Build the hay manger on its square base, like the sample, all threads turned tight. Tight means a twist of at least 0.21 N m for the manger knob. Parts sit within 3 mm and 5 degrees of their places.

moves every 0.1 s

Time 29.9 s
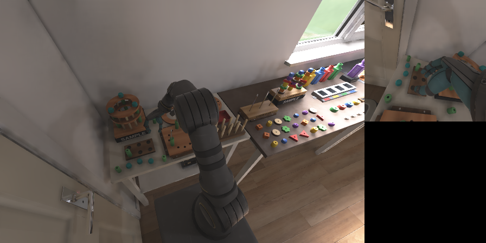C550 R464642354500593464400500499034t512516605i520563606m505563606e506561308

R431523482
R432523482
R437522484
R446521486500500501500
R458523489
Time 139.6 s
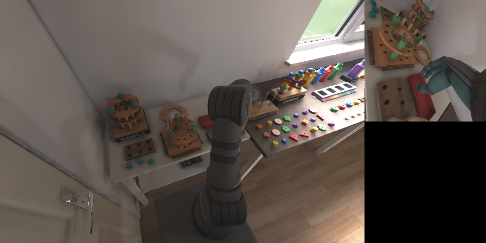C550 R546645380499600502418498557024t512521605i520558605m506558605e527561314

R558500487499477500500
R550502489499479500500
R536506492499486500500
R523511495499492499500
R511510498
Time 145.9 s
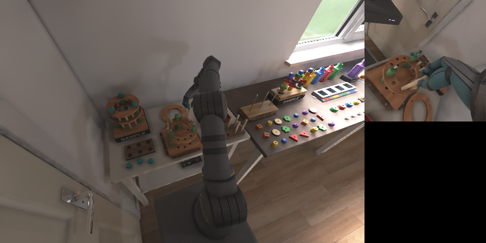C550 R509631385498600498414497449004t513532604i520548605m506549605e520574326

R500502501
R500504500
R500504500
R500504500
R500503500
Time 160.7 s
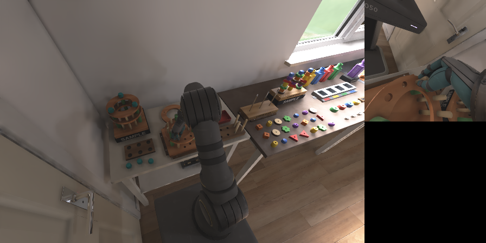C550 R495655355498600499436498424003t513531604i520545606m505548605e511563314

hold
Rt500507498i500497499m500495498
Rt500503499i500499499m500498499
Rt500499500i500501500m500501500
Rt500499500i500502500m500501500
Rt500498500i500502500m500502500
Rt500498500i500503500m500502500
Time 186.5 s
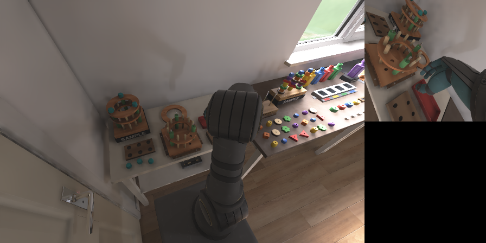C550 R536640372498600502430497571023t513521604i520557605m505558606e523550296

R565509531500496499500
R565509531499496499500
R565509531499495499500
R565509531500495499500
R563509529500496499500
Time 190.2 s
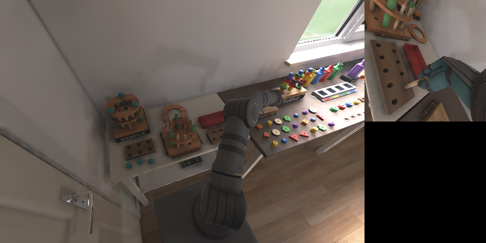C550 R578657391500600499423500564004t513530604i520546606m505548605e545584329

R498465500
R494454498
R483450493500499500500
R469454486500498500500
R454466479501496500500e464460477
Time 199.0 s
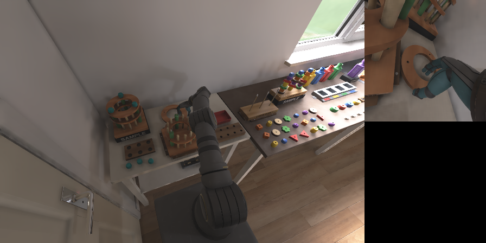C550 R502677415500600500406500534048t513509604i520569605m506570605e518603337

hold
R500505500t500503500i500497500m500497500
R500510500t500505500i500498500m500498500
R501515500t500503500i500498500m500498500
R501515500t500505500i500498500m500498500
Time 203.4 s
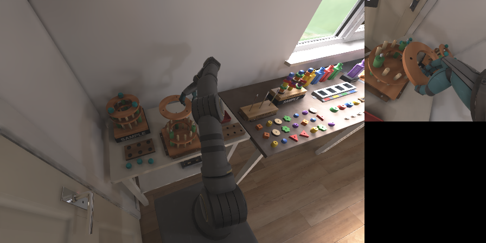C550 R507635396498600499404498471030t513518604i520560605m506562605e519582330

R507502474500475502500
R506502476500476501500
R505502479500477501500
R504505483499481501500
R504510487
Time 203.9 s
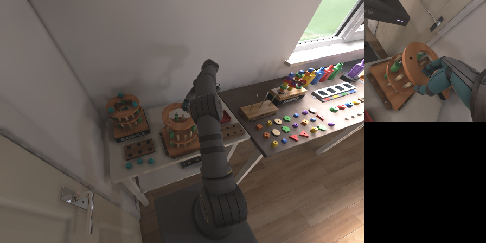C550 R510636386497600498419496441030t513518604i520560605m506562605e518580329

R503511492
hold
R501503498
hold
hold
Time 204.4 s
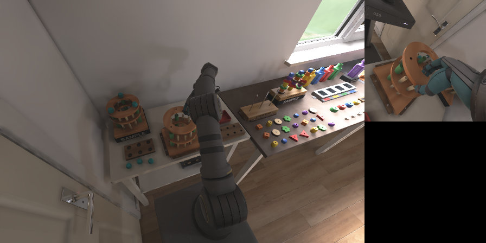C550 R510639384496600497424495435030t513518604i520560605m506562605e517580329

hold
R500500500
R500502500499501499500
R500505500t502515497
R500506500
R500506499
R500506499
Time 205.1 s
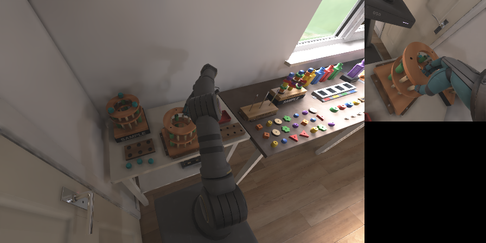C550 R510641383497600496423495436030t513518604i520560605m506561605e517580329

R500506500
R500506500
R501505500
hold
hold
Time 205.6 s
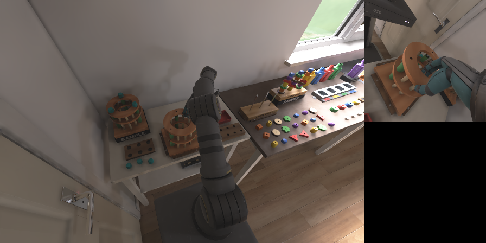C550 R510644383497600496423495436030t513518604i520560605m506561605e517581329

hold
R500499500
hold
R500500500500500500500
R500504500e495503500
R499508500e495505501
R499511500501499500500
R500511501
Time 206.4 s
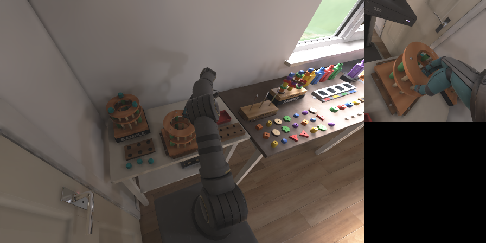C550 R510646383497600497423496436030t513518604i520560605m506561605e516582330

R501508500
R501504500500500500500
hold
R500499500
hold
hold
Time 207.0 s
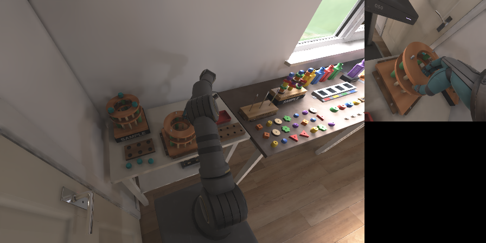C550 R510648384498600497424496436030t513518604i520560605m506562605e515583330

R500500500t501508499i499497500m499496499
Rt499500500i500499500m500499500
Rt500499500i500501500m500501500
Rt500499500i500502500m500502500
Rt500498500i500502500m500502500
Rt500498500i500503500m500503500
Rt500494500i500506500m500505500
Rt500495500
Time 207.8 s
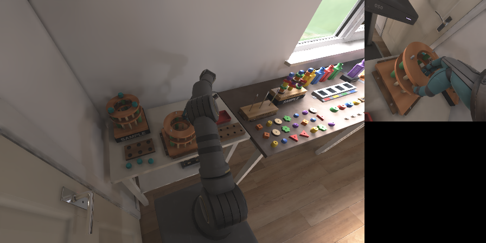C550 R510648384498600497424496436042t513512605i520566605m506567605e515583330

hold
hold
Ri500501500
Rm499500500
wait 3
R500499500
R500494500
R500485500
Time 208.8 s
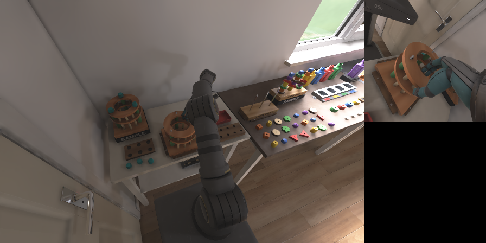C550 R510647384498600497424496436046t513510605i520569605m505569605e515583330

R495473496
R486462490
R473463481500504499500t500502500i500499500m500499500
R461475473500510499500t500508500i500496500m500496500
R452490467500515499500t500503500i500499500m500499500
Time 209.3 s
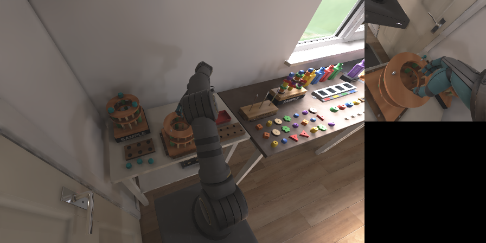C550 R501635378498600498420497440040t513514605i520566605m505566605e512573323

R445500462500516500500t500508499i500495499m500496499e478464458
R442505460500516500500t500498500i500499500m501500500e480468457
R440507458500515500500i500501500
R440507458500515499500m500501500
R440507458500515499500i500501500
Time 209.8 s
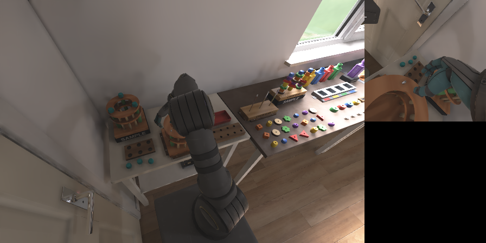C550 R477638361499600499409499460040t513513605i520566605m506566605e505560306

R440507459500515500500
R441508459500515500500
R440508459500515500500
R440508458500515500500
R441509459500516500500
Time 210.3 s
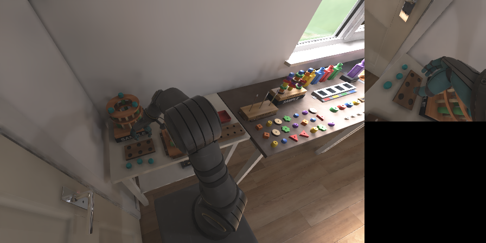C550 R452641344500600499402499480041t513513605i520566605m505566605e505553293

R444512461501518499500e493496477
R449519465501517499500e487501482
R456528470501513500500
R466539476500508500500
R476547484
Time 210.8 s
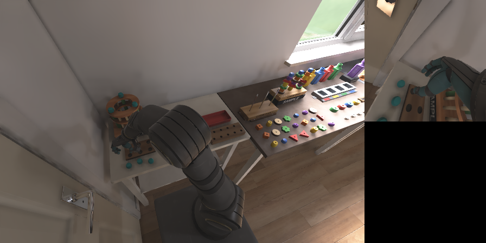C550 R434651331501600500400501499041t513513605i520566605m505566605e499554287

R486554490
R493556495
R498552498e474524518
R500543500e479522514
R501529500
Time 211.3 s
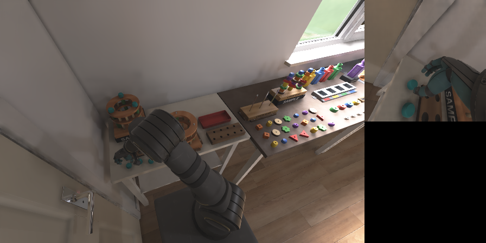C550 R431672329501600499400501500041t513513605i520566605m505566605e488563294

R501516500
hold
R501501501
hold
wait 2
R501506501t500503500i500497500m500498500
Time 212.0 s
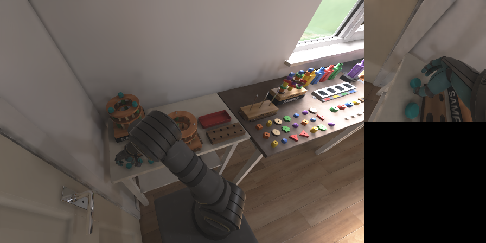C550 R431675329500600500400500500041t513513605i520566605m505566605e486565295

R501513502t500504500i500498500m500499500
R501519502500500501500t500508499i500497500m500497500
R500519502t500501500i500499500m500500501
R500514501m500499500
hold
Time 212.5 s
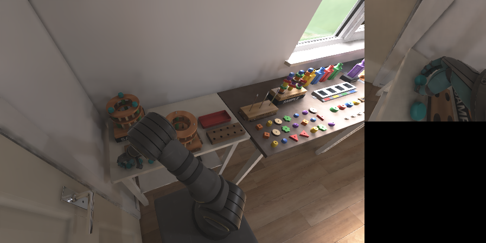C550 R431681329500600500400500500034t513517604i520563605m505564605e483569298

Rm500499500
Rt500503500i500497500m500498500
Rt500505500i500495500m500495500
hold
Rt500505500i500495500m500495500
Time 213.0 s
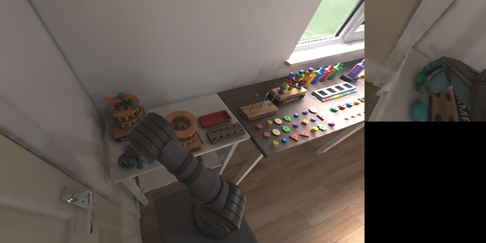C550 R431682329500600500400500500026t513520605i520559605m505559605e483570298

Rt500505500i500495500m500495500
Ri500495500m500495500
Rt500502500i500499500m500499500
Rt500507498i499499499m500499499
Rt501511497i499497499m500497498
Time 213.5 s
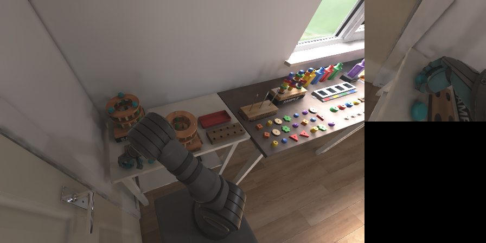C550 R431682329500600500400500500022t513522605i520556605m505557605e483570298

Rt501511497i499495499m500496498
Rt500510497i499494498m500494498
hold
hold
R501494501i500495499
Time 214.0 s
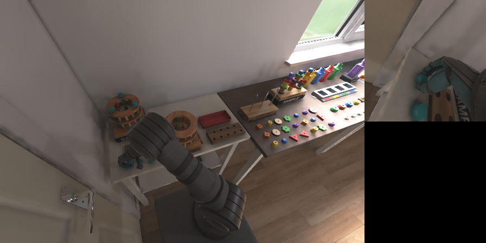C550 R431682329500600500400500500020t513523604i520556605m505557605e483570298

R501488501
R501480501
R501476500
R501476500
R501480500
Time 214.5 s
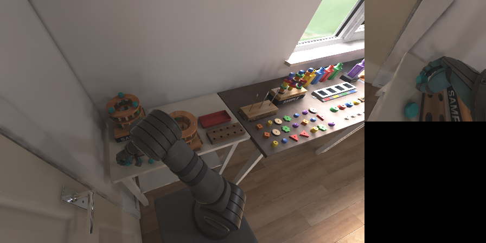C550 R431675329500600500400500500020t513523604i520556605m505557605e486565296

R501488500
hold
hold
hold
B501500500
B509499500
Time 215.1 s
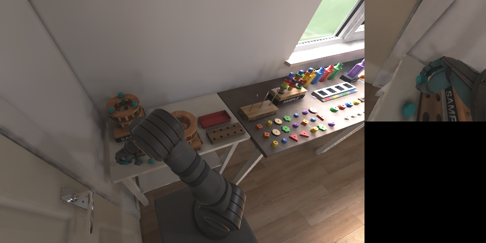C550 R431672329500600500400500500020t513523604i520556605m505557605e488564295

B521498500
R500500503500500500500 B529497500
B525497500
hold
hold
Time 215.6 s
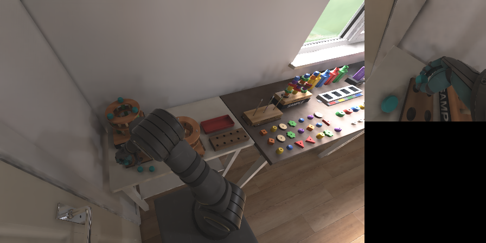C550 R431672329500600500400500500020t513523604i520556605m505557605e488564293

hold
hold
hold
hold
hold
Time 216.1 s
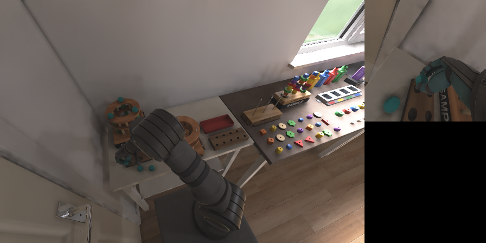C550 R431672329500600500400500500020t513523604i520556605m505557605e488564295

R501491500
R501481501
R504465503
R509454507
R518449514500498500500
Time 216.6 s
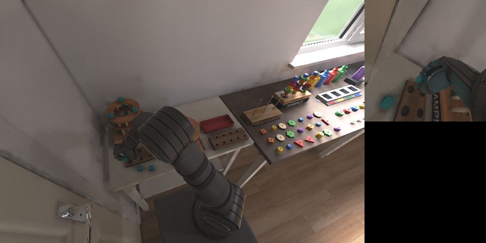C550 R432661330499600500400499499020t513523604i520556605m505557605e493559292

R529451522500496500500
R539460530500494500500
R547470536499492500500
R551478540499491499500
R553482542499491499500
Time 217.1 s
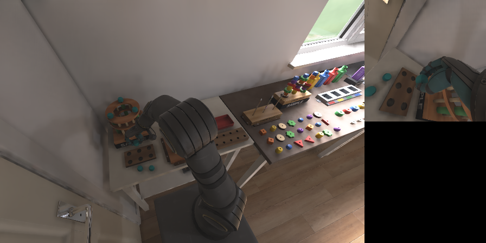C550 R446647342499600500400499491020t513523604i520555605m505557605e502554292

R554483542500491499500e505504517
R554484542500491500500e503506519
R553484542500491500500
R553484542500492500500
R553484541500492500500
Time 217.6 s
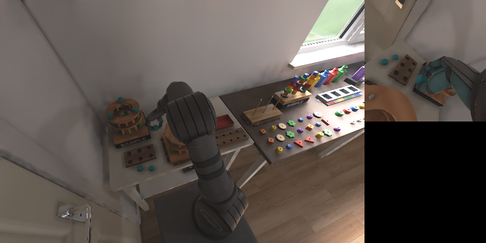C550 R470640360500600500403500478020t513523604i520556605m505557605e504556300

R553485541500492500500
R552485540500492500500
R549487538500492500500
R542493532500493500500
R533500525500495500500e505520525
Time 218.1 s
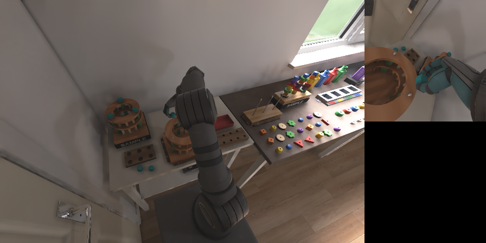C550 R489635376499600500406499467020t513523604i520556605m505557605e508563312

R521509516500497499500e502516518
R511515509e499512512
R504513504
R502508501500500500500
Rt501510497i499495499m500494498
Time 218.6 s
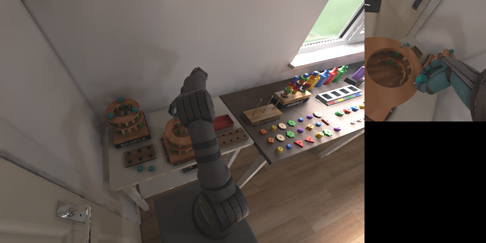C550 R493639379500600499406500465020t513523604i520556605m505557605e508568318

hold
hold
R500502500
R500504500
R500505500
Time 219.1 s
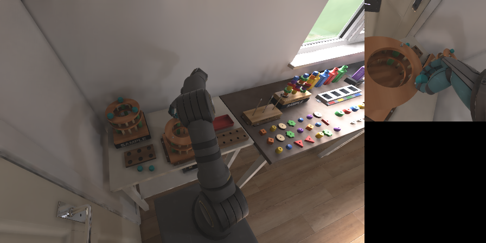C550 R493640379500600499406500465020t513523604i520555605m506557605e508568318

R501504500
R501503500
R501503500
R500503500
R500503500
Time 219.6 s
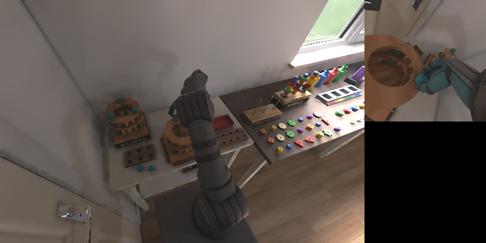C550 R494641379500600500406500465020t513523604i520555605m506557605e508568318

hold
hold
hold
R500503501
R500505501500503500500t501512498
R500505501500516500500i499494499
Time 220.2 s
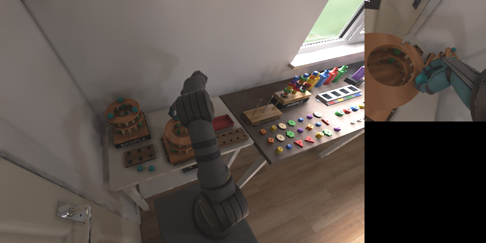C550 R494643379500600499406500467020t514523604i520555605m506556605e508569318

R500502500500532500500t501512497
R500500500500550500500
R500500500500562500500e499468459
R500500500500569500500
R501500500500572500500
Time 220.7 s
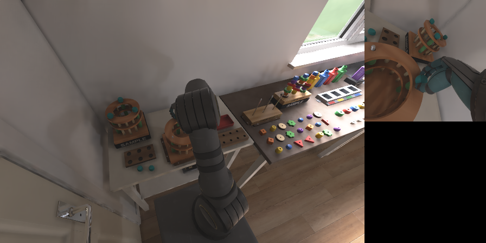C550 R493643379500600500408500540020t514522605i520555605m506556605e508559307

R501501500500573500500
R501501500499572499500e493484458
R501502499499569499500
R501503500500566499500e443514465
R501502501501564499500
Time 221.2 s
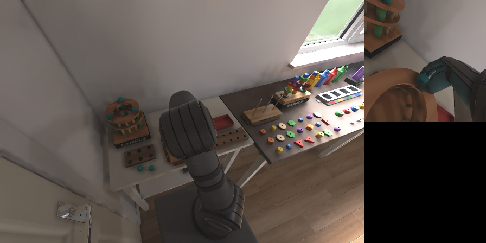C550 R493644379499600497483503598019t514524604i521556606m506557605e502553290

R501499501502563499500
R500496502502565498500t499510498i498493498m499492498
R500496502502567498500
R500497501501570498500
R500498500501572498500e471577524
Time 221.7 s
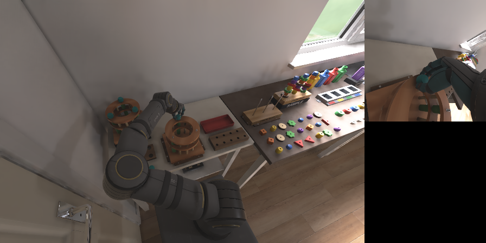C550 R494644379498600498561502579020t513523605i520555605m505557605e468584281

R501498500501573498500
R501499500500574498500
R502499499500571498500
R502499499499564499500e523514558
R502498499499551499500t501506498i500497499m500496498
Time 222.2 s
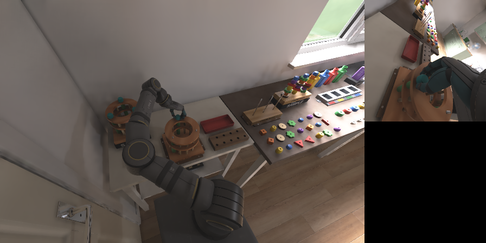C550 R494644379500600500599500484020t513523605i520555605m505557605e469600300

R502498499499532500500t500501500i500499500m500499500
R501498499500516500500t500499500i500501500m500501500
R501499499500505500500t500499500i500502500m500502500
R500499499500493500500t500499500i500503500m500503500
R500500500500476501500t500498500i500503500m500503500
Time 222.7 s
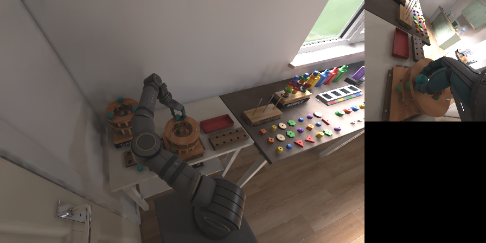C550 R494643379500600499595500468026t512520605i520558605m505559606e473601307

R500499500500459501500t500492500i500508500m500507500e480495461
R501499500500443501500m500505500
R501499499500434500500t500495500i500504500e480485441
R501499499501429500500
R501499499501427499500
